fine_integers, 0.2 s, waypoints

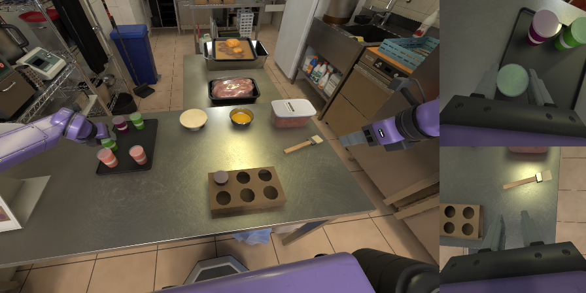R 368 -420 233, 49 9 -86, 17 -98 0, 30. L 652 370 70, 52 8 -85, 16 -99 0, 49. Base. Head -10 51. Camera 126 -12 575, 62 -11 -78, -17 -99 0
36755,-41964,23294,-29780,-2608,-8014,3019,65192,37009,6977,-29725,-2367,-8545,4947,0,0,0,-1669,8863

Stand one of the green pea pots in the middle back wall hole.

36717,-41978,23308,-29776,-2608,-8019,3020,65054,36730,13123,-29743,-2302,-8556,4431,2,-1,4,-1662,8861
